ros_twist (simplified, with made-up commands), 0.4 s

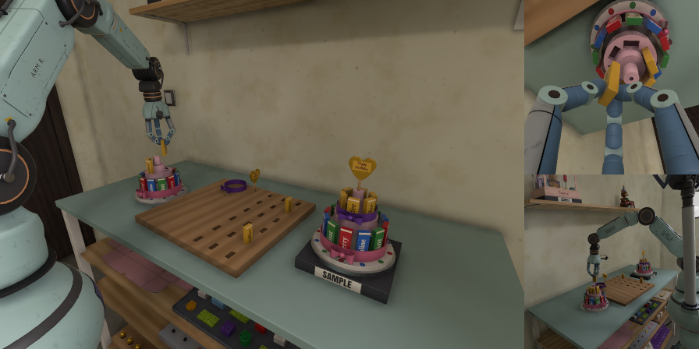R 524 280 1072, 10 3 -99, -52 86 -3, 6, tips 0 -15 146, 6 7 143, -5 7 143. Base. Camera -73 -555 1286, 79 51 -34, 55 -84 0

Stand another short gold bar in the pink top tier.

twist: {linear: {x: 0.000, y: 0.000, z: -0.018}, angular: {x: -0.01, y: -0.03, z: 0.00}}
gripper: {position: 0.005}
thumb: {thumb_x: 0.000, thumb_y: 0.000, thumb_z: 0.000}
index: {index_x: 0.000, index_y: 0.000, index_z: 0.000}
middle: {middle_x: 0.000, middle_y: 0.000, middle_z: 0.000}
cmd_vel: {linear: {x: 0.000, y: 0.000}, angular: {z: 0.000}}
